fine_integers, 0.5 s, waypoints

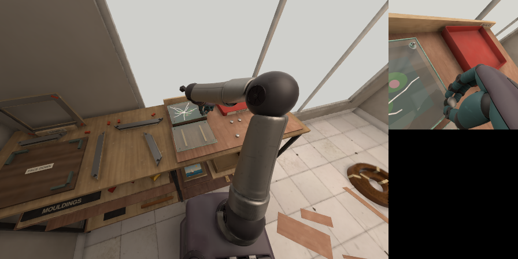R 601 61 67, -1 0 -100, 71 -71 -1, 11, tips 15 33 124, 24 59 125, 5 60 125, -9 41 58, -21 40 52. Base. Camera 18 151 612, 64 -3 -77, -5 -100 0
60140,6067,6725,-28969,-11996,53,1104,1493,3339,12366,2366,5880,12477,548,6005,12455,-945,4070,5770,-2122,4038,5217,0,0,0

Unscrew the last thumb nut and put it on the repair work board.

59941,6076,6725,-17957,-25725,81,0,1701,5843,11368,2183,4610,11984,558,4761,11905,-1025,4232,5636,-2098,4065,5184,6,-2,-1
